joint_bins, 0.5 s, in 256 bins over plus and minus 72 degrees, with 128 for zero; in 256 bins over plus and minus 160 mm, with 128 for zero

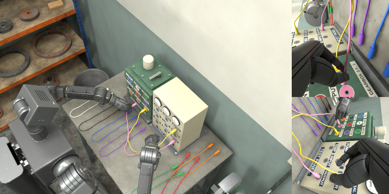R joints 21 53 -8 130 70 -75 -46, 469 -227 228, 53 -11 -84, 21 98 0, 9, tips 13 24 105, 13 55 105, 6 37 62, -8 34 55, -18 34 49. L joints 29 44 -47 109 49 -35 -62, 547 114 85, 78 -1 -63, 2 100 0, 0, tips 12 -31 105, 14 -46 106, 5 -38 54, -8 -36 48, -18 -35 44. Torso joints 792. Base. Camera 74 -689 1464, 35 47 -81, 80 -60 -1

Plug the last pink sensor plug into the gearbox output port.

128 128 128 128 128 128 128 29 128 128 128 128 128 128 128 128 128 128 128 128 128 128 128 131 130 126 123 135 132 122 0 128 128 128 128 128 128 128 128 128 128 128 128 128 128 128 128 128 128 128
